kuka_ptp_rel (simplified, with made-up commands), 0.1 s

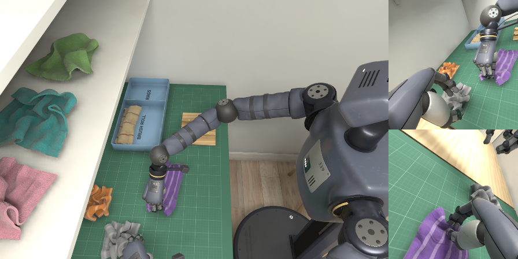R joints 66 15 -78 56 93 -56 -48, 616 -6 802, -1 -3 -100, 19 98 -4, 1, tips 16 42 122, 23 58 125, 6 57 124, -10 43 56, -22 42 51. L joints 76 51 -85 77 124 -42 -37, 628 202 929, -1 -35 -94, -69 68 -25, 29, tips 15 -25 124, 23 -69 125, 7 -69 125, -10 -40 66, -22 -39 59. Torso joints 678. Base. Camera 463 447 1840, 3 -63 -78, -100 -4 0

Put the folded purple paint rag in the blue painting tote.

R: PTP_REL {A1 0.37, A2 0.67, A3 -0.14, A4 1.27, A5 -0.40, A6 -0.23, A7 1.23}
R: GRIP(0.2)
L: GRIP(29.7)
